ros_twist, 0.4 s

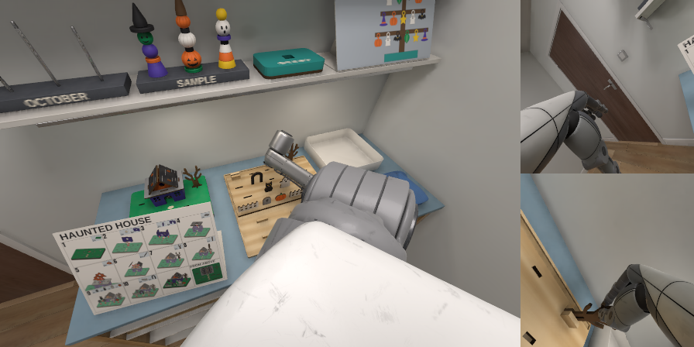R 380 -780 930, -29 -51 -81, 81 -58 8, 0, tips 17 41 133, 19 57 135, 7 47 77, -11 43 69. L 520 353 1042, 46 0 -89, -89 1 -46, 104, tips 9 10 133, 25 -112 135, 6 -113 135, -11 -113 131. Base. Head -58 47. Camera 95 -69 1570, 36 -58 -73, -85 -53 0

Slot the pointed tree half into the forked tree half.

right_twist: {linear: {x: 0.017, y: 0.027, z: 0.127}, angular: {x: 0.04, y: 0.06, z: 0.08}}
right_gripper: {position: 0.000}
right_thumb: {thumb_x: 0.002, thumb_y: 0.010, thumb_z: -0.006}
right_index: {index_x: 0.002, index_y: -0.010, index_z: -0.007}
right_middle: {middle_x: 0.000, middle_y: 0.000, middle_z: -0.006}
right_ring: {ring_x: 0.000, ring_y: 0.000, ring_z: -0.007}
left_twist: {linear: {x: 0.000, y: 0.000, z: 0.000}, angular: {x: 0.00, y: 0.00, z: 0.00}}
left_gripper: {position: 0.104}
left_thumb: {thumb_x: 0.000, thumb_y: 0.000, thumb_z: 0.000}
left_index: {index_x: 0.000, index_y: 0.000, index_z: 0.000}
left_middle: {middle_x: 0.000, middle_y: 0.000, middle_z: 0.000}
left_ring: {ring_x: 0.000, ring_y: 0.000, ring_z: 0.000}
cmd_vel: {linear: {x: 0.000, y: 0.000}, angular: {z: 0.000}}
head: {pan: 0.00, tilt: 0.00}
